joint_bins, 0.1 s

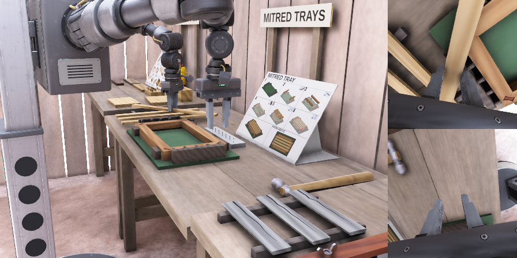R joints 125 72 -125 136 -82 6 -109, 344 -430 187, 0 0 -100, -99 16 -1, 32. L joints 98 28 -116 102 -66 2 107, 514 219 94, 0 0 -100, -84 -55 0, 29. Torso joints 712. Base. Camera -176 -1259 434, 46 85 -26, 88 -47 0

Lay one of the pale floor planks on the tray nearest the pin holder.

128 128 128 128 128 128 128 74 128 117 130 126 128 129 123 43 128 128 128 128
